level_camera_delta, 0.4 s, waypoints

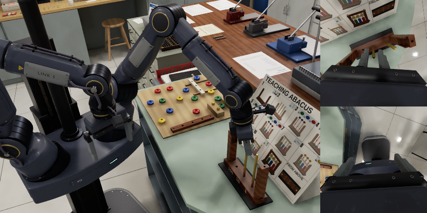R -191 573 643, 0 100 0, -77 0 -63, 110. L 239 703 731, 21 98 -3, -14 0 -99, 24. Base. Camera 1613, -5 57 82, 100 9 0

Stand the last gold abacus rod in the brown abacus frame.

R500500500500500500500 L501476501 B500500500
